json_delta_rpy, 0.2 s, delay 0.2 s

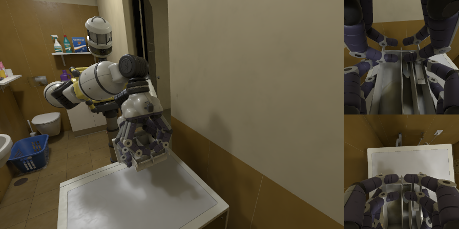R 1015 -83 210, 31 -4 -95, -10 -99 0, 14, tips 30 -20 211, 29 20 211, -29 20 211, -29 -20 211. L 963 -79 177, 85 -8 -52, -12 -99 -6, 129, tips 29 77 234, 29 -78 235, -29 -77 235, -29 77 234. Camera 1507 -304 588, -77 51 -38, 56 83 -2

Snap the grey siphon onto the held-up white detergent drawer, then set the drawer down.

{"right": {"position": {"x": 2.9, "y": -0.6, "z": -3.7}}, "left": {"position": {"x": -0.8, "y": 0.5, "z": 2.3}, "grip": 0.56}}
